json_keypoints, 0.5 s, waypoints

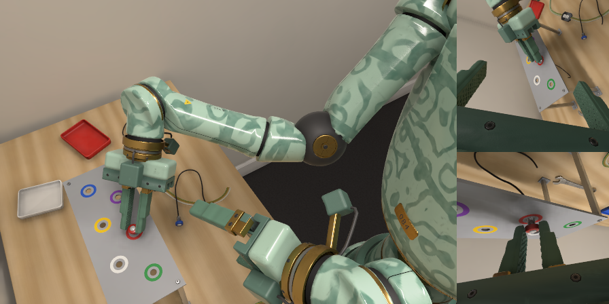R 592 -103 182, 30 62 -72, -90 43 0, 17. L 449 11 313, 54 -68 -50, -45 28 -85, 110. Base. Camera 483 211 755, -12 -60 -79, -98 19 0
{"right": {"points": [556.3, -177.8, 269.1, 608.6, -110.8, 182.3, 575.2, -94.8, 182.4]}, "left": {"points": [384.3, 92.6, 373.2, 420.0, 29.3, 257.7, 477.9, -6.6, 368.4]}, "base": [0.0, 0.0, 0.000]}

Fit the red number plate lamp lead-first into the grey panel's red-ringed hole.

{"right": {"points": [556.5, -177.5, 256.7, 607.7, -110.0, 169.9, 576.6, -95.1, 170.0]}, "left": {"points": [384.4, 92.6, 373.1, 420.1, 29.3, 257.6, 478.0, -6.6, 368.3]}}
